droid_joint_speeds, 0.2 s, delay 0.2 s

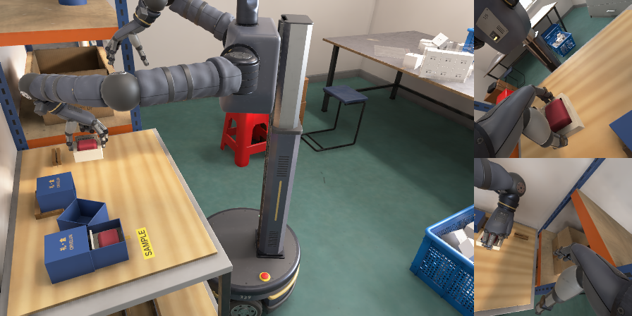R joints 114 14 -84 111 -101 98 -84, 439 38 313, 0 0 -100, 100 0 0, 96, tips 15 -12 123, 21 106 124, 4 106 125, -13 107 122, -28 104 102. L joints 91 35 -101 63 123 -105 -130, 534 253 112, 1 1 -100, 93 37 2, 76, tips 15 -1 125, 23 -92 125, 6 -92 125, -10 -40 59, -21 -40 53. Torso joints 670. Base. Camera 82 1177 676, -1 -84 -54, -100 -1 4

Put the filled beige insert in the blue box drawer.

[-0.04, -0.02, -0.04, 0.03, -0.05, -0.02, 0.04, 0.00, 0.000, 0.000, 0.000, 0.000, 0.000, 0.000, 0.000, 0.000, 0.000, 0.000, 0.000, 0.000, 0.000, 0.000, 0.000, -0.07, 0.74, 0.18, 0.46, 0.00, 0.63, 0.96, 0.37, 0.000, 0.000, 0.000, 0.000, 0.000, 0.000, 0.000, 0.000, 0.000, -0.005, -0.004, -0.002, 0.000, 0.000, 0.000, 0.027, 0.000, 0.000, 0.00]
